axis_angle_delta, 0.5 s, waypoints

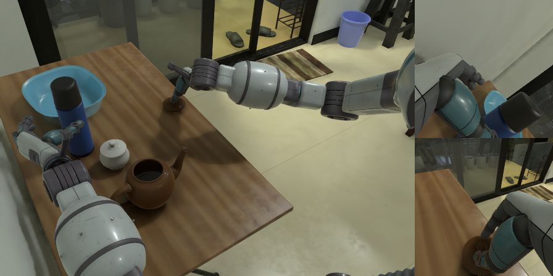R 751 -590 746, 48 1 -88, 1 -100 0, 13, tips 21 34 153, 23 82 154, 9 54 92. L 971 -189 905, 16 -96 -25, -99 -17 1, 112, tips 21 8 153, 30 -124 155, 6 -124 155. Camera 454 429 1549, 12 -71 -69, -98 -20 4

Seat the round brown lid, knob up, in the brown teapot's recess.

right position: 0.1 0.1 -0.9; rotation: -0.09 -1.00 0.01 0.2; gripper: 0.0; thumb: 0.0 0.7 0.1; index: 0.1 -0.7 0.0; middle: 0.0 0.0 0.1
left position: 0.0 0.0 0.0; gripper: 11.2; thumb: 0.0 0.1 0.0; index: 0.0 -0.1 0.0; middle: 0.0 0.0 0.0
